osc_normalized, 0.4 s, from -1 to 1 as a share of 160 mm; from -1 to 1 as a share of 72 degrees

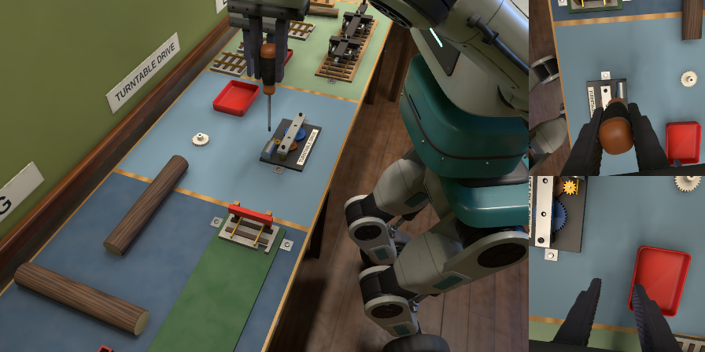R 446 -211 914, 1 0 -100, 92 -40 1, 40. L 431 -11 1040, 0 -1 -100, 95 -33 0, 29. Base. Camera 450 640 1455, -1 -68 -73, -100 3 -2

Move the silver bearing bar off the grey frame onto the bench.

[-0.245, 0.497, -0.066, 0.000, 0.000, 0.000, 0.38, 0.315, 0.457, 0.052, -0.003, 0.001, 0.066, 1.00, 0.000, 0.000, 0.000]
